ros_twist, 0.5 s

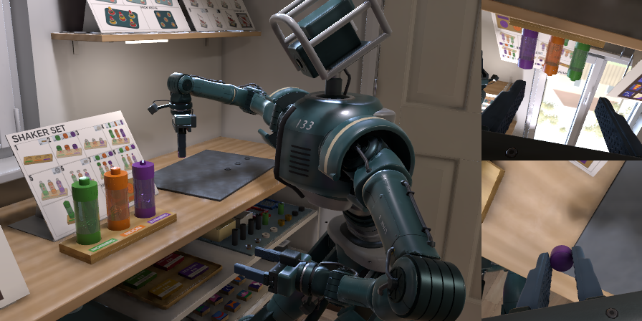R 323 -417 164, 0 0 -100, -4 -100 0, 24. L 254 108 52, 69 -72 1, 72 69 -1, 78. Base. Camera 530 1021 558, -26 -93 -28, -96 26 1

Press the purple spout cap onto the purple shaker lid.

right_twist: {linear: {x: 0.142, y: 0.158, z: 0.085}, angular: {x: 0.00, y: 0.01, z: 0.00}}
right_gripper: {position: 0.000}
left_twist: {linear: {x: 0.000, y: 0.000, z: 0.000}, angular: {x: 0.00, y: 0.00, z: 0.00}}
left_gripper: {position: 0.078}
cmd_vel: {linear: {x: 0.000, y: 0.000}, angular: {z: 0.000}}
